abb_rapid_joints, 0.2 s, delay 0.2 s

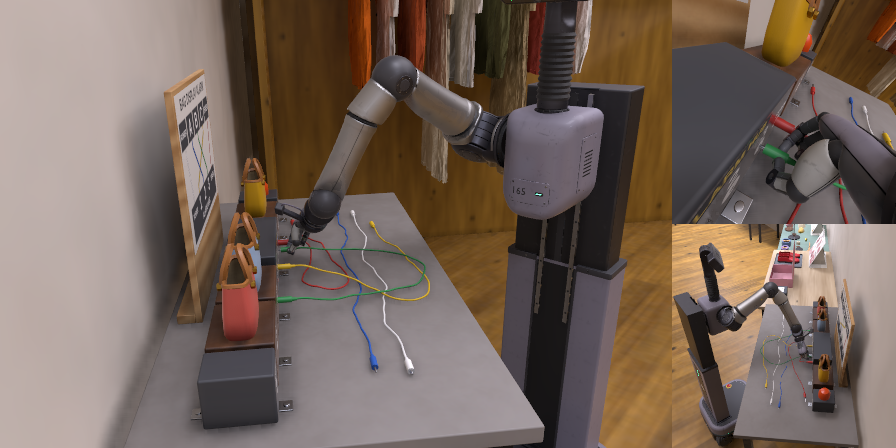R joints 128 10 -23 106 112 35 2, 410 -455 34, 33 -31 -89, -68 -73 0, 2, tips 13 28 90, 15 47 92, 5 37 53, -8 37 47. Torso joints 765. Base. Camera 1209 509 562, -66 -66 -35, -70 72 -4
MoveAbsJ [128.4,9.9,-23.2,105.8,112.1,34.8,2.2], vmax, fine, tool0;
g_MoveTo 1.8;
Set_thumb [13.3,27.7,90.2];
Set_index [15.5,46.7,91.8];
Set_middle [5.5,37.5,53.1];
Set_ring [-8.2,36.5,47.2];
Set_torso [765.0];
Set_base [0.0,0.0,0.0];

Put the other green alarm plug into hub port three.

MoveAbsJ [127.9,10.7,-22.9,104.2,112.4,35.3,1.2], vmax, fine, tool0;
g_MoveTo 0.0;
Set_thumb [16.1,39.4,85.4];
Set_index [17.7,36.2,85.0];
Set_middle [5.4,37.6,53.5];
Set_ring [-8.2,36.5,47.1];
